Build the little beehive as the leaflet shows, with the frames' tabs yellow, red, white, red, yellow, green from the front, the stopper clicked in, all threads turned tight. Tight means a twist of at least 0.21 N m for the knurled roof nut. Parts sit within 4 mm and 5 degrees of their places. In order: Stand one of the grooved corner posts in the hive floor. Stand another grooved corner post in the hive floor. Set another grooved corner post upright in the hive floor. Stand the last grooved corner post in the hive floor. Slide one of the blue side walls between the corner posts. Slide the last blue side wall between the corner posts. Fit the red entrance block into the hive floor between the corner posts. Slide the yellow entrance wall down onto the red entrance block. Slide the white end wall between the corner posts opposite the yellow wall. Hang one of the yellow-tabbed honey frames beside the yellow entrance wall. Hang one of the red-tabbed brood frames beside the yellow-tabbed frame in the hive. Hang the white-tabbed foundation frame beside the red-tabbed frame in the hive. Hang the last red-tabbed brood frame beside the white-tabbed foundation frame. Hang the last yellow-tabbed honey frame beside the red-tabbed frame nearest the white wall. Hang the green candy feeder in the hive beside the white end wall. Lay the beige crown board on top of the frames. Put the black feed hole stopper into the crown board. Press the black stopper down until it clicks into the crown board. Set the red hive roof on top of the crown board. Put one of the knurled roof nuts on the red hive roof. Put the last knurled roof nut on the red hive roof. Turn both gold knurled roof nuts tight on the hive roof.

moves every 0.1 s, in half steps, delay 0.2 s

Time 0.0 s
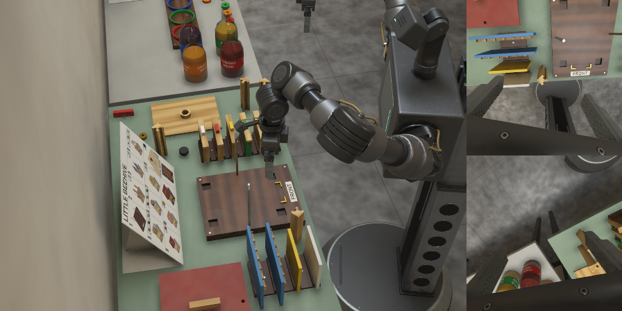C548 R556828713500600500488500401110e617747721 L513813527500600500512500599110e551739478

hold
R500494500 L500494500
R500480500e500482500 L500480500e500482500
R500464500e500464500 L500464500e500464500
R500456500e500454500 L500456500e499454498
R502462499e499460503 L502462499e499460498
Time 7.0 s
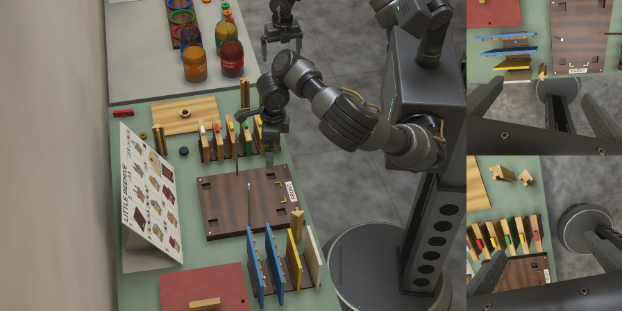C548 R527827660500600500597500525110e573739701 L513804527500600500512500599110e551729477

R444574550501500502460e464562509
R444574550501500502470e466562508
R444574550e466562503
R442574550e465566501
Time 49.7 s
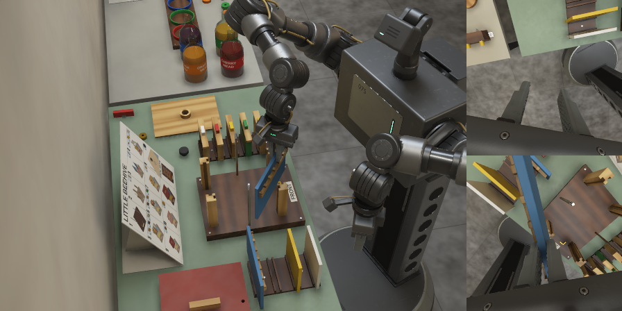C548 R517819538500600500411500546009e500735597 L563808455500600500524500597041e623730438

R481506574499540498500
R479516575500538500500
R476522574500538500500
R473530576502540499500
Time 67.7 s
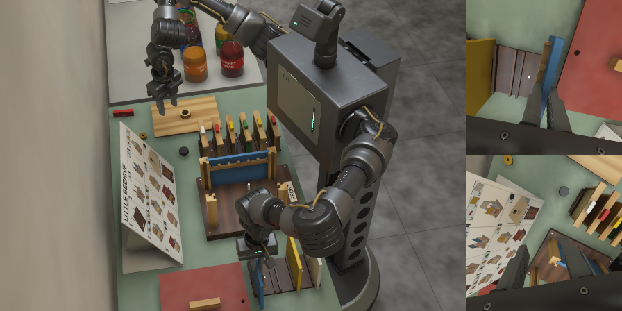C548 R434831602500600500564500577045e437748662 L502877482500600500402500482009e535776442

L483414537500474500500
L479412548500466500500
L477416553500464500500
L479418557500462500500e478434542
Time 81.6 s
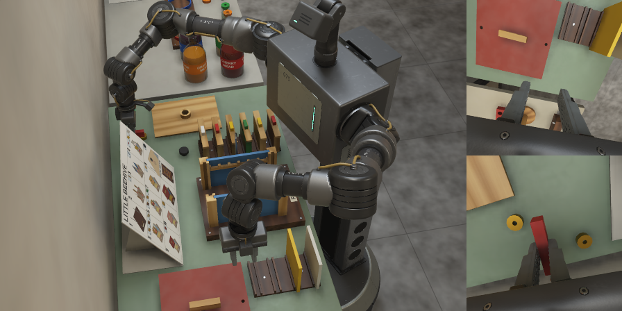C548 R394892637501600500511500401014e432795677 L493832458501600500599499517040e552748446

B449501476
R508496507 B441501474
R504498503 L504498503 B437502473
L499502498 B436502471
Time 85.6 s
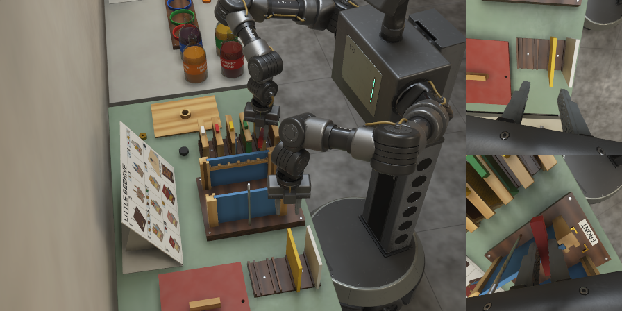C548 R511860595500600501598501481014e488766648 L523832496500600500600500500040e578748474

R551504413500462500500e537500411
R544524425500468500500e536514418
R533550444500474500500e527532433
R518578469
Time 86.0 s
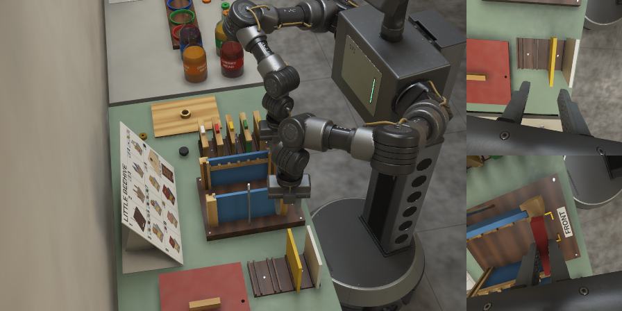C548 R523862575499600501599500510014e497767624 L523832496500600500600500500040e578748474

R505598488497494499500e498582477
R500606500e494596487
R499600503
R499580503
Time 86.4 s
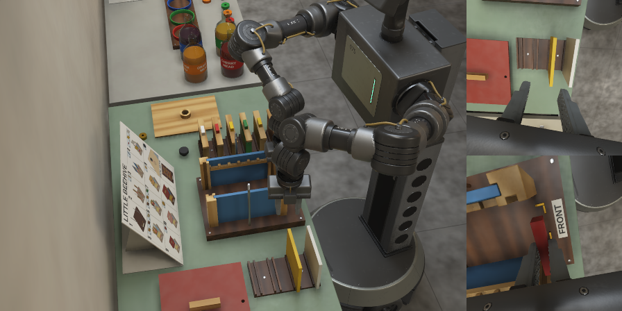C548 R525878571500600500599500517014e499777617 L523832496500600500600500500040e578748474

R500556500
R500530500
hold
hold
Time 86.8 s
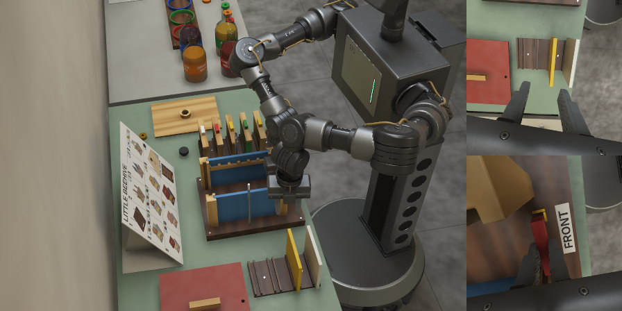C548 R525894571500600500599500517014e498793616 L523832496500600500600500500040e578748474

hold
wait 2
R500498500
hold
R500498500
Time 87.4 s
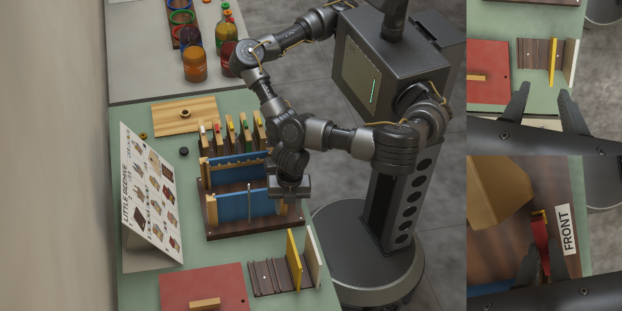C548 R525894571500600500599500517014e498793616 L523832496500600500600500500040e578748474

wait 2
R499510498
R497520499503500501500
R497522499
R500520500
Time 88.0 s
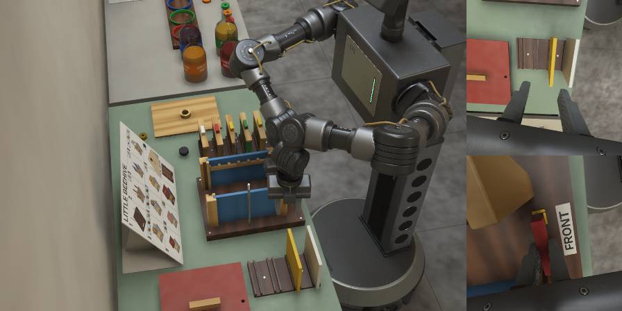C548 R524895571500600500599500517014e499794615 L523832496500600500600500500040e578748474

R500518500
R500516500
hold
hold
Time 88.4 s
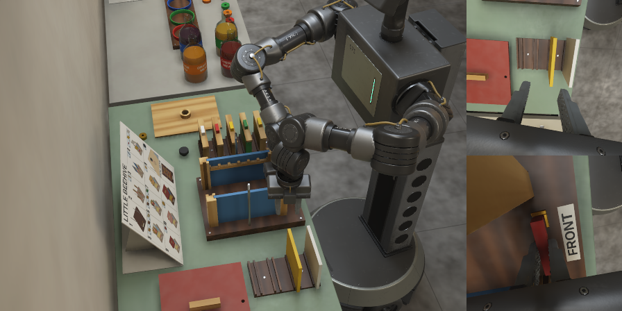C548 R524899571499600501599500517014e499797615 L523832496500600500600500500040e578748474

hold
R500502500500500500516
hold
hold
hold
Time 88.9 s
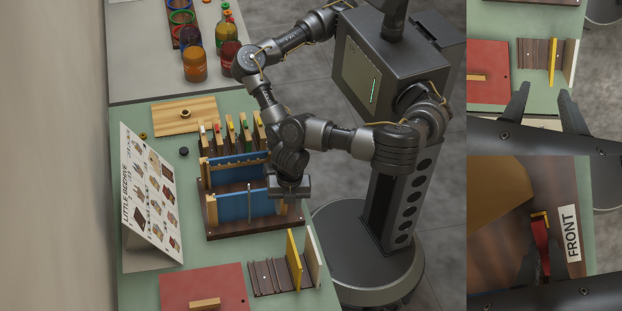C548 R524900571499600501599500517026e499798615 L523832496500600500600500500040e578748474

R501486502 L503510501500498500500
R501462502 L506528499500496500500
R500432509500496500540e490444512 L511552499500494500500
R498408519500492500500e486422522 L513572500500490500500
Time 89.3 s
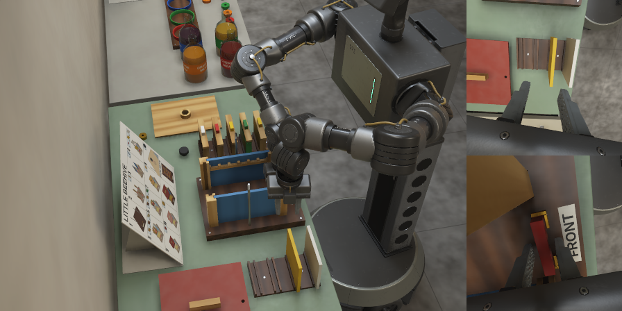C548 R524898571499600501599500517030e499795615 L523833496500600500600500501040e578749473

R499396530500484500500e485414532 L518586500500488500500
R498394541500478500500e485408543 L519592502501488502500
R494396552502472499500 L519590502501488502500
R493400559502470499500 L520588499500488500500
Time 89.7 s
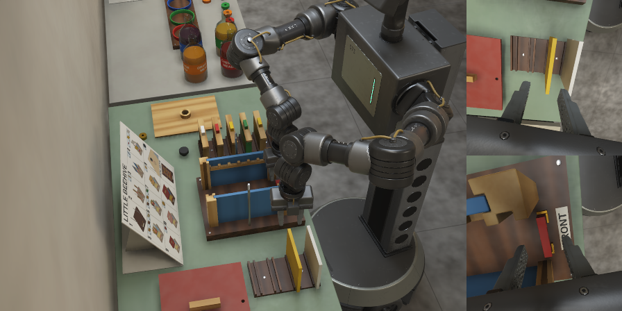C548 R524879575499600500597501525064e496778621 L526848496501600500600499507040e577759469

R493400559501468497500 L515574499500490500500
R491398558501468497500 L512558501498492501500
R488400557502468499500 L505534502
R486398558500468500500e509414582 L504514500
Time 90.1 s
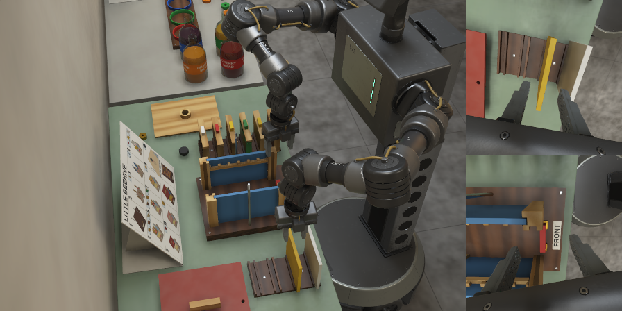C548 R523861585499600500591500542070e494765631 L530864496500600500599500514040e575767467

R483404562500466500500
R479414566502464499500
R475436568502460499500
R471464568502460499500 L498500501
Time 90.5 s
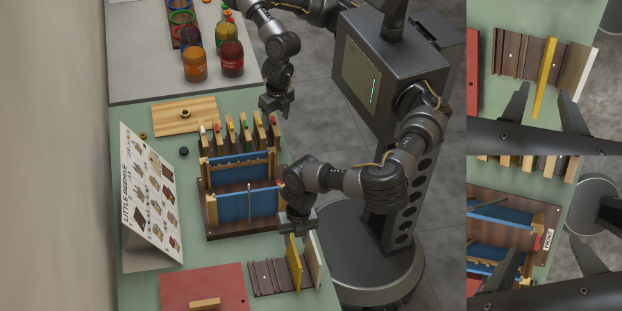C548 R520840597499600500579501562070e495748648 L530868496500600499599500516040e575770466

R466484568500460500500
R463494565500460500500
R462498563500460500500e507496573
R459500562502460499500e516484568
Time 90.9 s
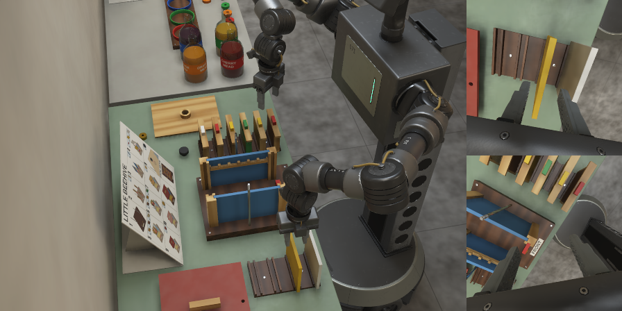C548 R514831611499600500558500581070e496743667 L530868496500600499599500516040e575770466

R457500559502460499500e515490566
R454500556500458500500e509504564
R449500554500458500500
R446500553501458502500
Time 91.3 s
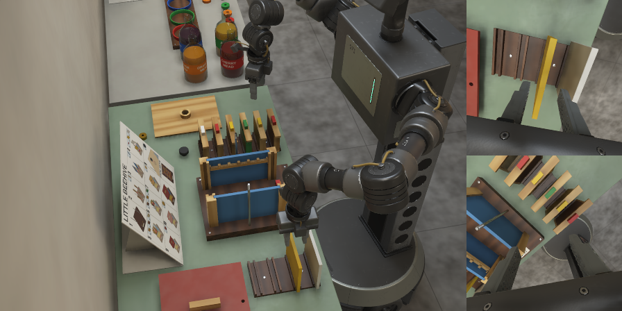C548 R506831623500600500533500595070e498742682 L530868496500600499599500516040e575770466

R447500551501460502500e516496546
R448500548501462502500e518492540
R452498539500466500500e513498531
R463498529500472500500
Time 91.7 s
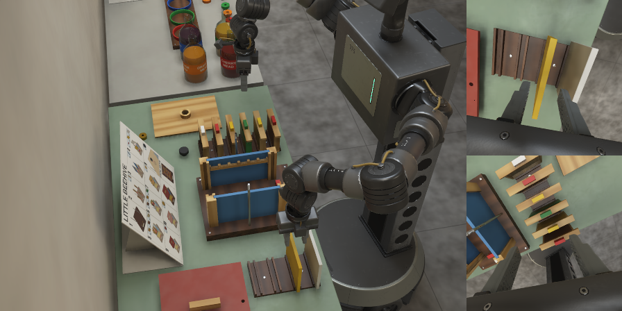C548 R494831636500600500500500600070e500743695 L530868496500600499599500516040e575770466

R475500517500482500500
R488500508
hold
R502498499501500502500
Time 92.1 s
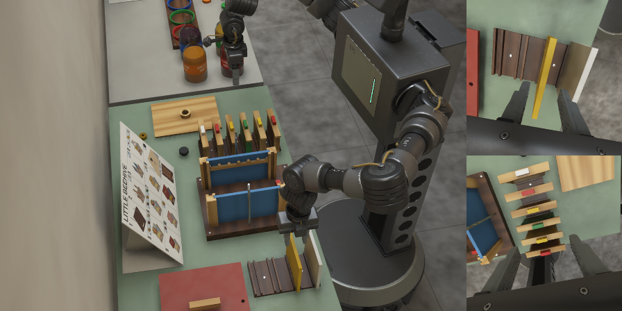C548 R487831641500600500483500599070e501744699 L530868496500600499599500516040e575770466

hold
R500500500 L500508500502498499500e498500501
L496524497e494510501
L496538495e492528497
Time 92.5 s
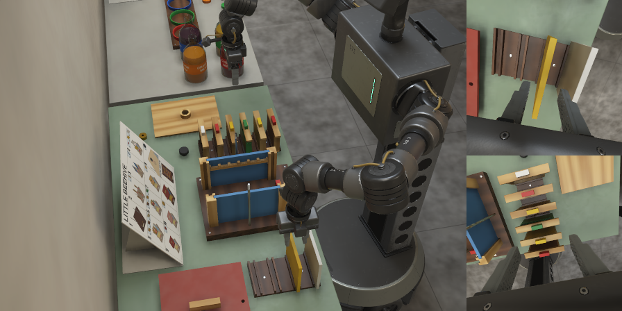C548 R487831641500600500483500599070e501744699 L530868496500600499599500516040e575770466

L498548496500498500500e493542495
L501546497e498544492
L503536501
L500524500
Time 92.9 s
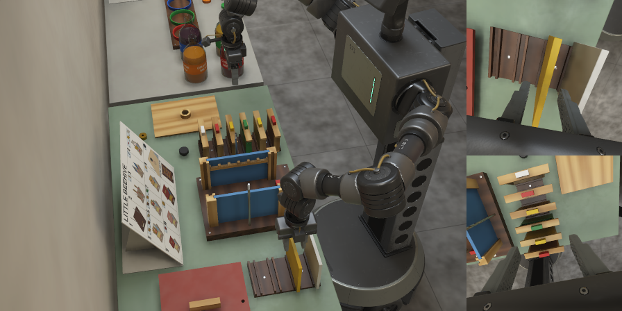C548 R487831641500600500483500599070e501744699 L530877495500600500598500518040e573778466

L501514502
hold
L500502500
hold
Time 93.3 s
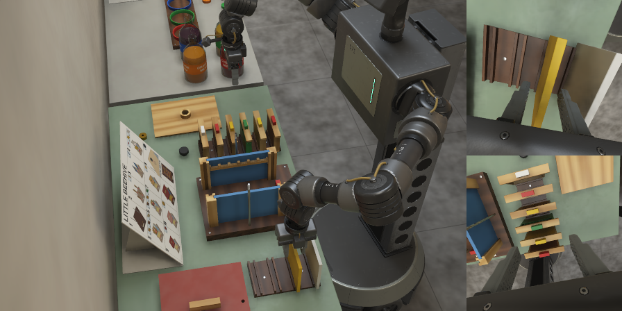C548 R487831641500600500483500599070e501744699 L530881495500600500598500518040e573780465

L500500500500500500460
hold
hold
hold
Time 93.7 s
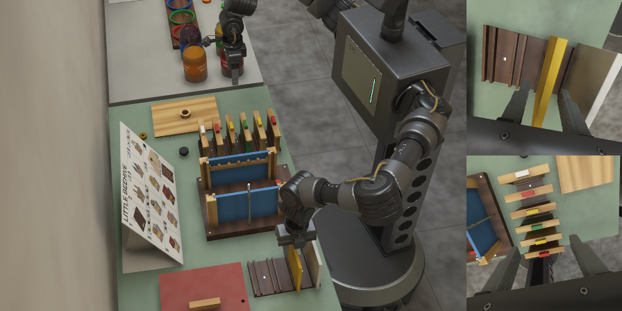C548 R487831641500600500483500599070e501744699 L530881495500600500598500518040e573781465

hold
hold
hold
hold
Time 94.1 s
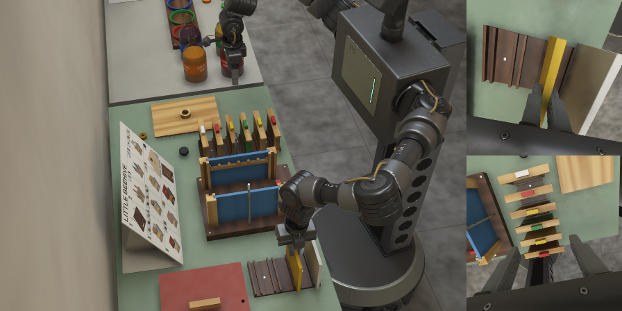C548 R487831641500600500483500599070e501744699 L530881495500600500598500518010e573780466

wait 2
L501476502
L499450507
L497424521
L497410539
L495408558
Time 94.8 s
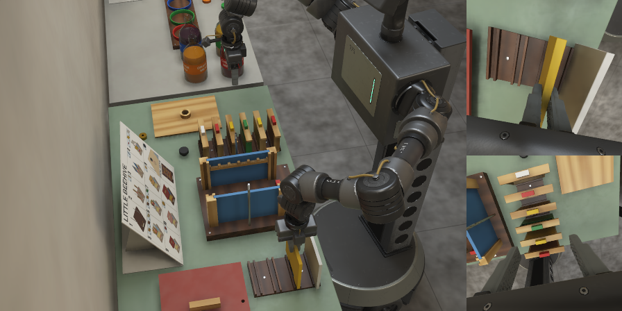C548 R487831641500600500483500599070e501744699 L530875496500600500598500518010e574778465

L494412570e476438534
L493418572e473438540
L491418573e476438541
L490418576e475438545
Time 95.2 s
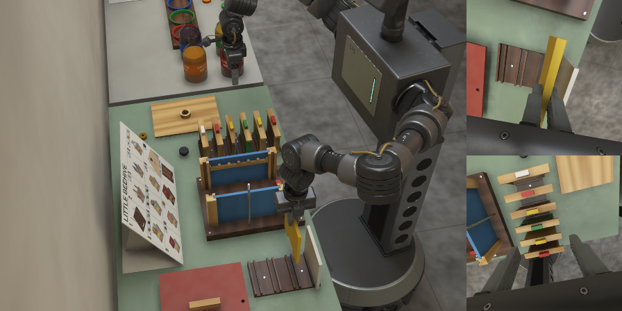C548 R487831641500600500483500599070e501744699 L529857508500600500598500518010e571766470

L492422580500502500500e477426558
L492434588e473428567
L491450596e465448569
L487470606e453470572
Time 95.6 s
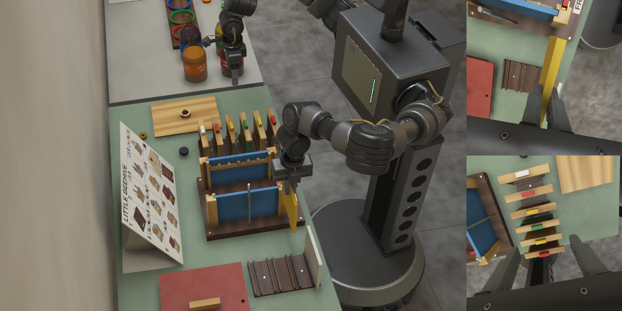C548 R487831641500600500483500599070e501744698 L527839527500600500598500517010e565749483

L487488609e446484576
L487498611e444490581
L487498611e447494584
L488498608e453498585
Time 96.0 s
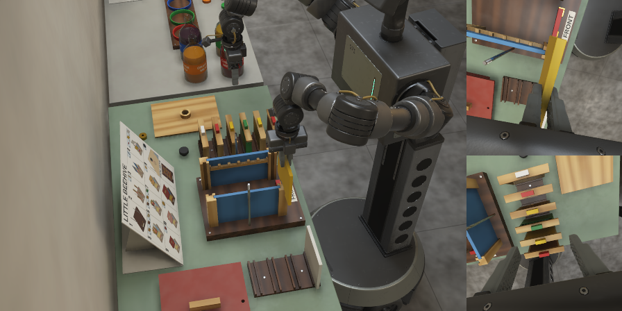C548 R487831641500600500483500599070e501744698 L524835549500600500598500517010e554744499

L491502600e460500582
L493512572
L496522542
L497518517
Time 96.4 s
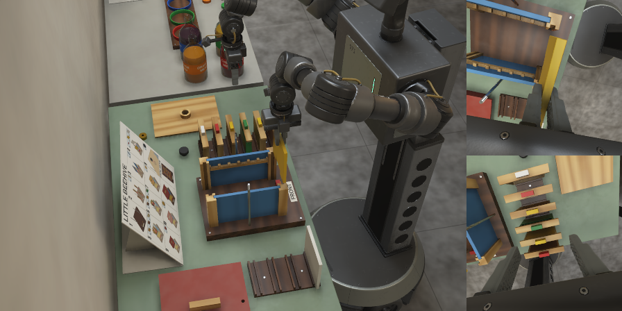C548 R487831641500600500483500599070e501744698 L522836569500600499599500517010e545744516

hold
hold
hold
L499512498
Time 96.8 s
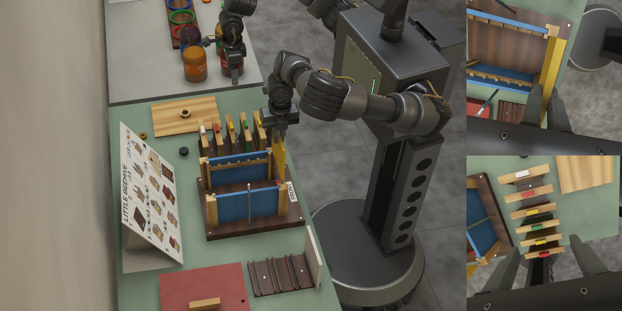C548 R487831641500600500483500599070e501744699 L521838571500600500598500517010e544746518

L497524495500502500500
L497530495
L498530496
L500542500
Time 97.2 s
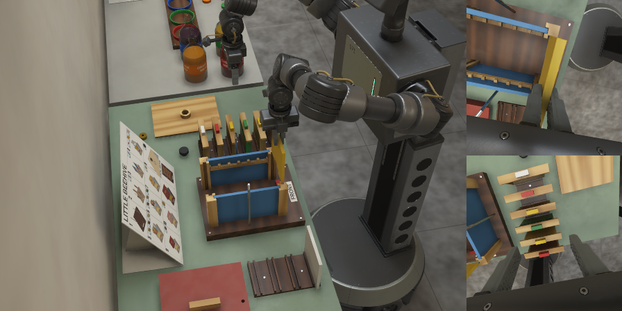C548 R487831641500600500483500599070e501744699 L521842570500600500599500516010e542749517

L500556500
L500572500
L500582500e475556508
L500588500e476558510
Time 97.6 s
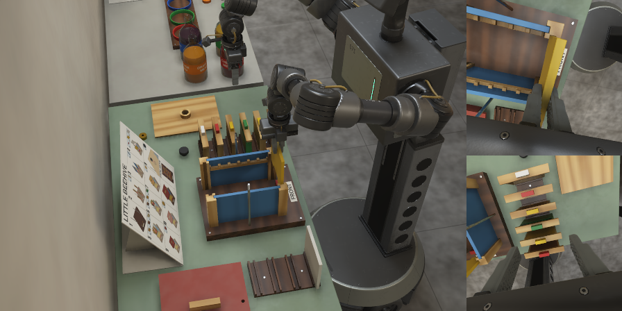C548 R487831641500600500483500599070e501744699 L521853570500600500599500516010e538757517

L500584500
L503568501
L502550499
L500534500
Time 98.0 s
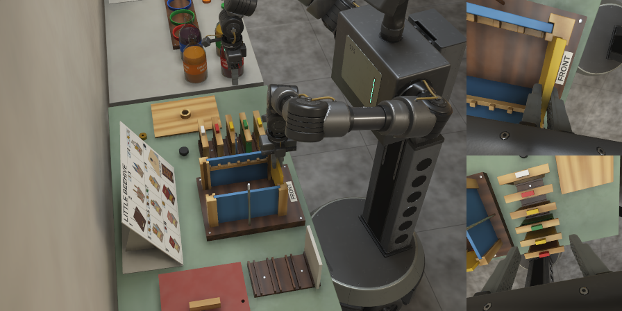C548 R487831641500600500483500599070e501744699 L521869570500600500599500516010e534767519

L500524500
L500512500
hold
hold
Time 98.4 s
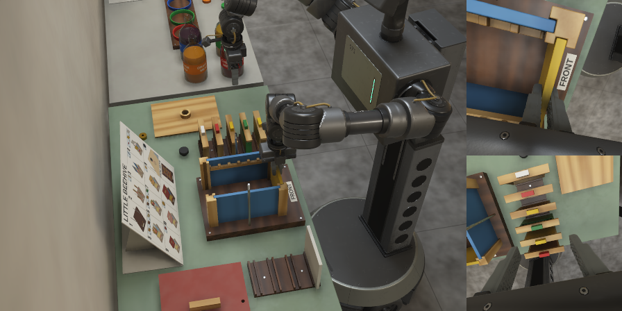C548 R487831641500600500483500599070e501744699 L521876570500600500599500516010e532774520

L500502500500500500519
hold
hold
hold
hold
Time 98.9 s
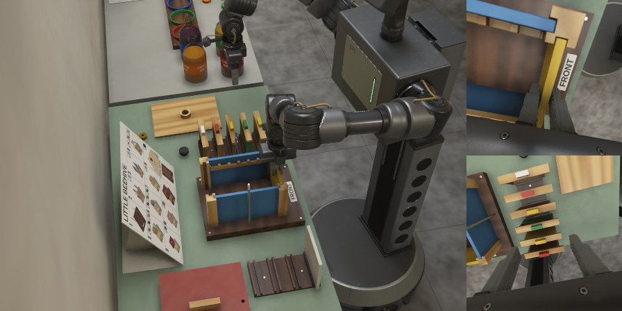C548 R487831641500600500483500599070e501744699 L521876570500600500599500516029e532774520

L502498499
L502486499
L500466500
L504448489500500500512
L511438468
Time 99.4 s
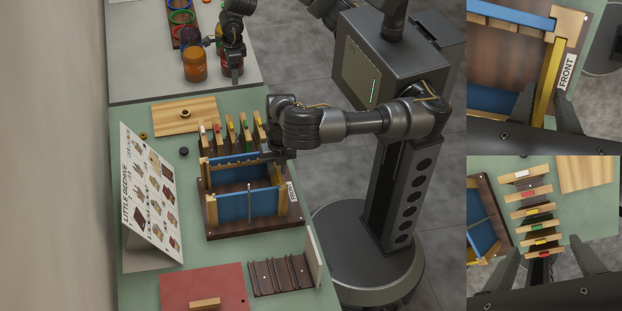C548 R487831641500600500483500599070e501744699 L521875570500600500599500516029e533774520

L520448441e534452443
L528472417e541468424
L534494401e545488411
L534502397e550500407
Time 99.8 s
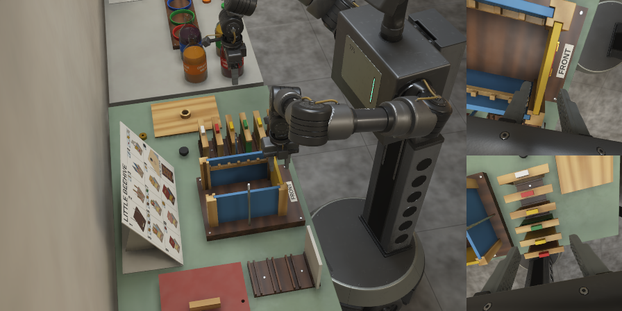C548 R487831641500600500483500599070e501744699 L523864564500600500599500516041e537765513

L535504398e554502411
L534506401e559504416
L536510400e564508417
L536510400e570510419
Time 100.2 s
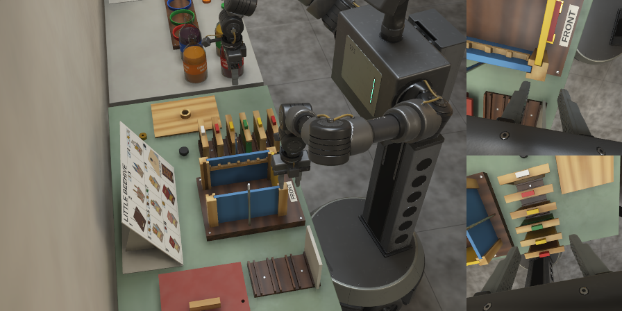C548 R487831641500600500483500599070e501744699 L531864541500600500599500516041e551763490

L535510398e576512423
L533510399e580512427
L532512402e581514434
L530510407e586526434
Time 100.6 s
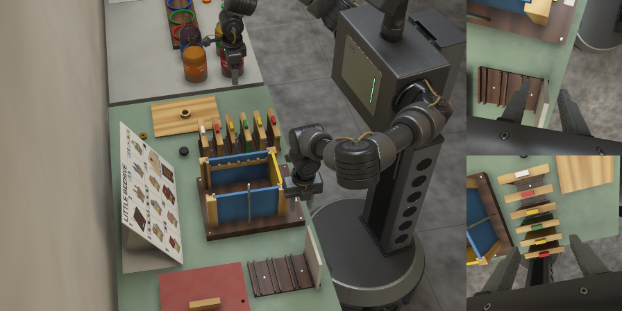C548 R487831641500600500483500599070e501744699 L538866520500600500599500516041e567766473

L528510417e577534444
L522508436
L512504461
L506500484
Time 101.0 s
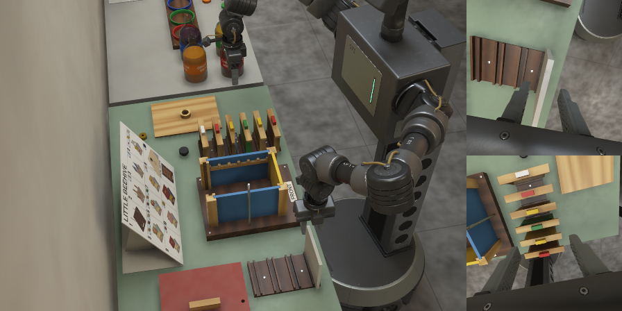C548 R487831641500600500483500599070e501744699 L544868504500600501599500516041e580770464

hold
hold
hold
L496518497500498500500
